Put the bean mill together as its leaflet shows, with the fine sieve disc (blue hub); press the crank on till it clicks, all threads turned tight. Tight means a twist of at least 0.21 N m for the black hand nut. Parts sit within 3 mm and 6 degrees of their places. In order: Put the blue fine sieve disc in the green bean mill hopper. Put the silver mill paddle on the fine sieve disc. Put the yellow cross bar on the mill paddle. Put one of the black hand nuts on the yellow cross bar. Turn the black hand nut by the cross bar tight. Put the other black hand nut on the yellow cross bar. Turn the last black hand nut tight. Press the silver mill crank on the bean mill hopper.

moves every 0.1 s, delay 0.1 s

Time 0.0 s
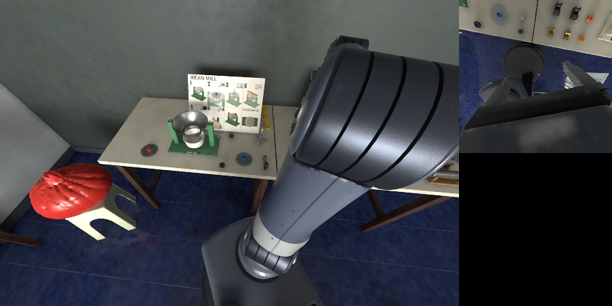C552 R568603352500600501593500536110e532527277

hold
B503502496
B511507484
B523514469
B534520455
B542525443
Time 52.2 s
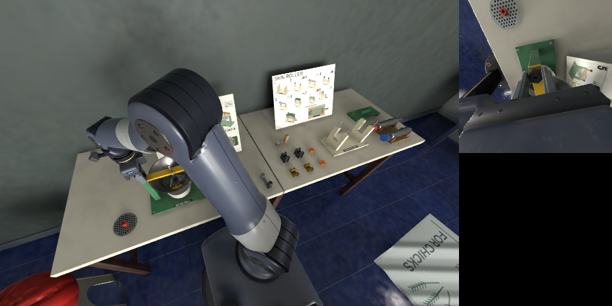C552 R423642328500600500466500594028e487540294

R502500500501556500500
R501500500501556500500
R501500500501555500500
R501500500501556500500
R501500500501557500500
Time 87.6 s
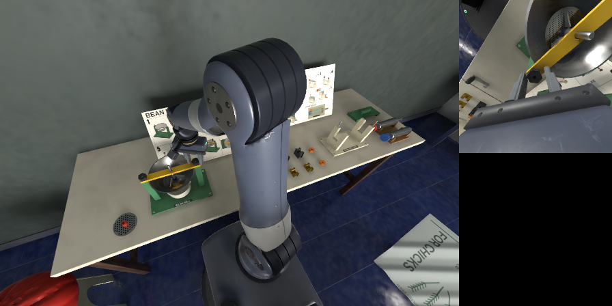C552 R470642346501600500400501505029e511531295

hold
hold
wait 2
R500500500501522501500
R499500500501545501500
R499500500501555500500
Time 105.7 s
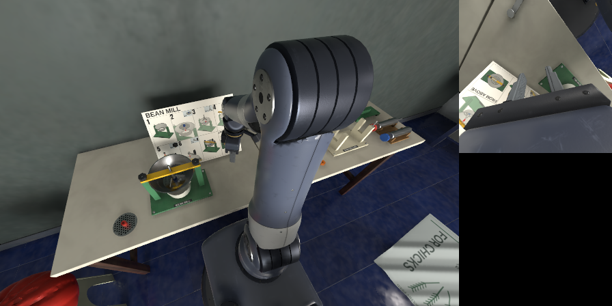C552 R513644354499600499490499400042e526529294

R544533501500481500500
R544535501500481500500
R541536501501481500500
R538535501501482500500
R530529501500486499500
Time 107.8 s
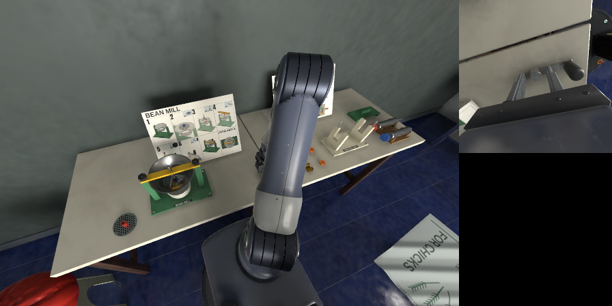C552 R544685357500600500536500407042e539547328

R500499499500500500460
R500500499500500500460
R500500500500500500464
R500500500
hold
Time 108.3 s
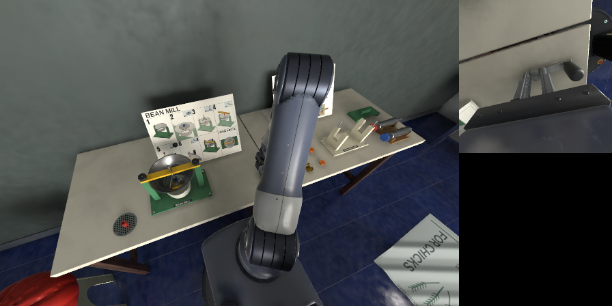C552 R544685357500600500536500407021e540547328

R500500499
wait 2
R499484500500497500500
R498466500500492500500
R494453501500487500500
R490449502500483500500
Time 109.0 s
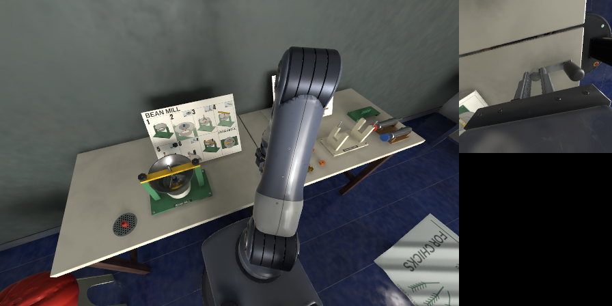C552 R543676357500600500543500410021e538543322

R483448504499481500500
R477451504499481500500
R470453503500481500500
R465457502500481500500
R461462499499481500500
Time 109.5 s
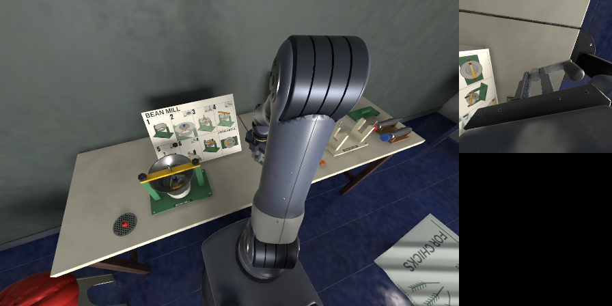C552 R529647359501600500574500433021e529530297

R458467496499481500500
R454471492500481501500
R452474490500481501500
R451479486499481501500
R450482484499481500500
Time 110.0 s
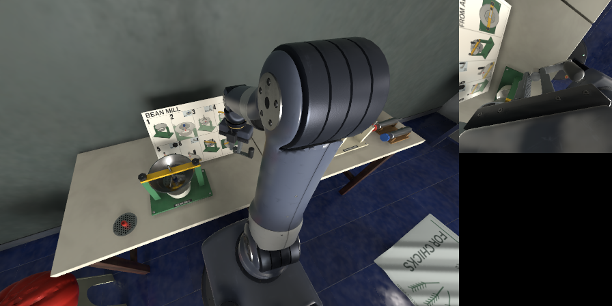C552 R507632355501600500592500460021e526528288

R450486482500481500500
R450489481500481501500
R449493480499481501500
R449496480499481501500
R448499482500481501500
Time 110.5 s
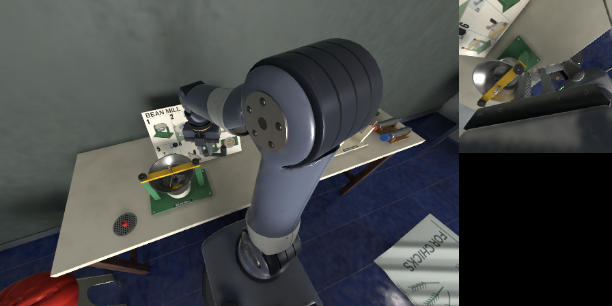C552 R477626344501600500600499498021e521528284

R447501484500481500500
R447505488499482500500
R449508491499482501500
R459508496500486501500
R471507500500490501500
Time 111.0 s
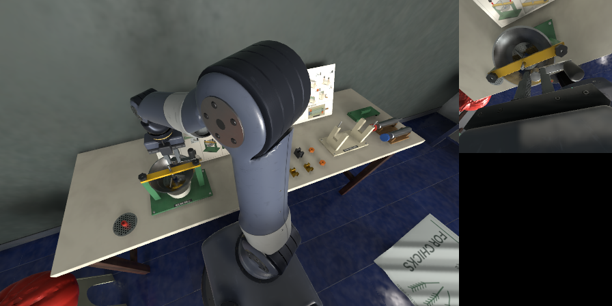C552 R450628337501600500595499530021e508531289

R485504501500495501500
R496502500500498500500
R501500500
hold
hold
hold
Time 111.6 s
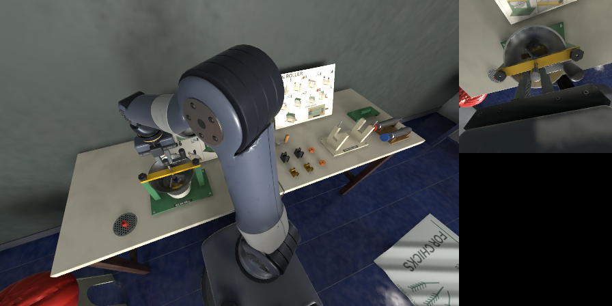C552 R446629338500600500594500535021e505532291

hold
R502499501
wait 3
R501505499
R502511498
R502512499
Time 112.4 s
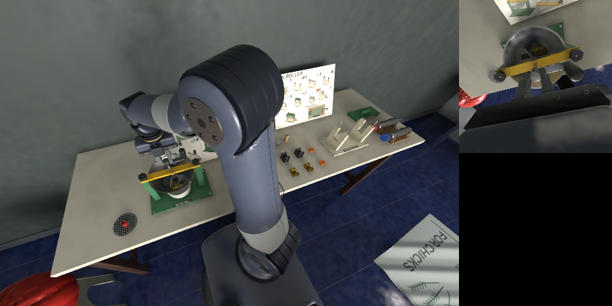C552 R446631338501600500594500535021e504532292

R501509500
R501508500
R501508500
R501508500
R501508500
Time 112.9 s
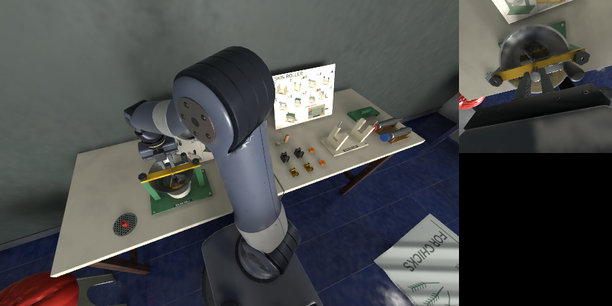C552 R446636338500600500594500535021e503533293

R501511500
R501514499
hold
hold
R501506500
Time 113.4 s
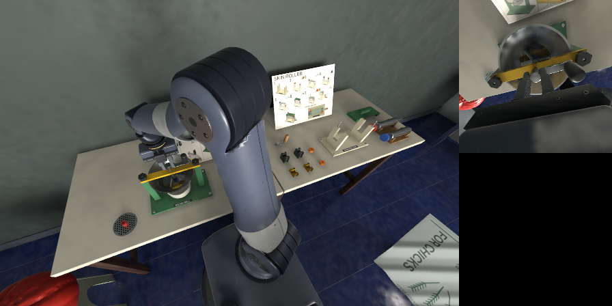C552 R446637338500600501594500535021e502534294

R501501500
R501496500
R501492499
R501492500
hold
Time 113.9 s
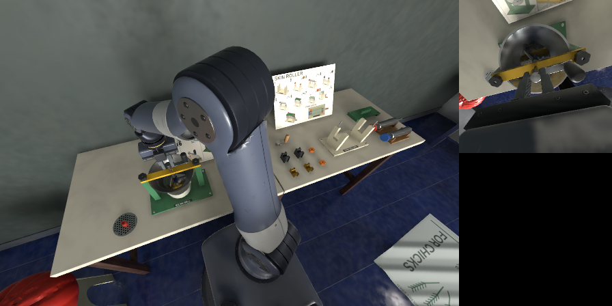C552 R446636337500600500594500535021e503533293

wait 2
R501499500
R501501500
R501503499
R502504499500500500510
hold
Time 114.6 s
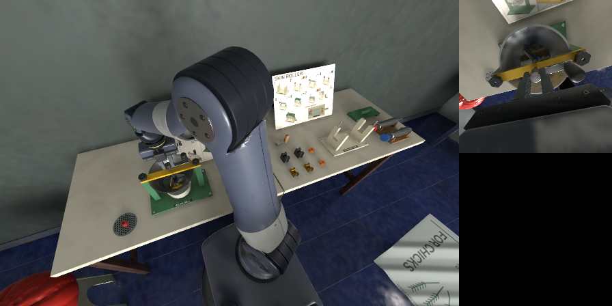C552 R446637337500600500594500535023e503533293

R501501500
hold
R501498500500500501511
R501485500
R502471500
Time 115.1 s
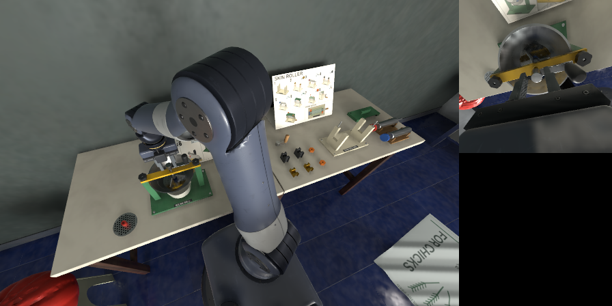C552 R446637338500600500594500535040e503533293

R503458498
R505453497
R510454492
R517461487500501499500
R518470486
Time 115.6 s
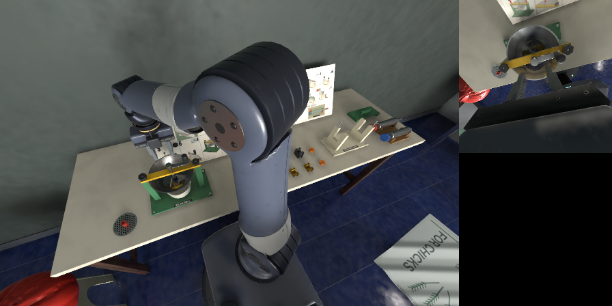C552 R449614335500600500594500535042e514529284

R514482489
R508492494
hold
hold
R501500500
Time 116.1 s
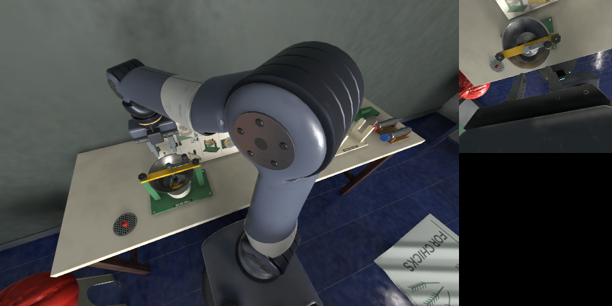C552 R454607331500600500594500535042e518528280

hold
R501499500
hold
hold
hold
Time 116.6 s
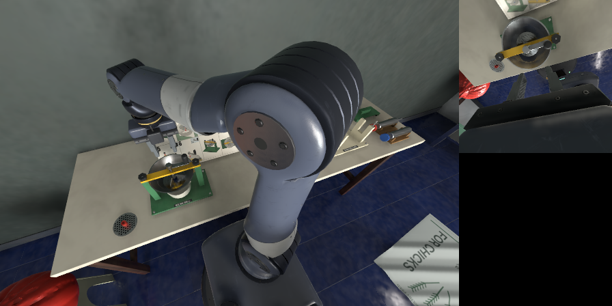C552 R454607331500600500594500535042e518528280

hold
hold
hold
hold
hold
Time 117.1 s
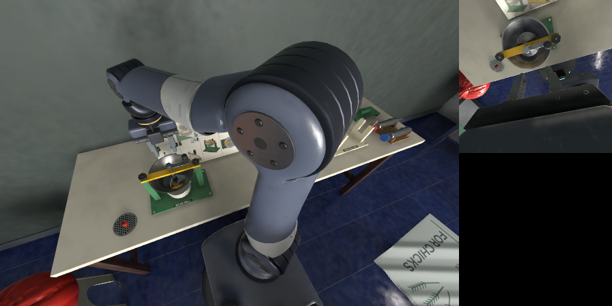C552 R454607331500600500594500535042e518528280

done
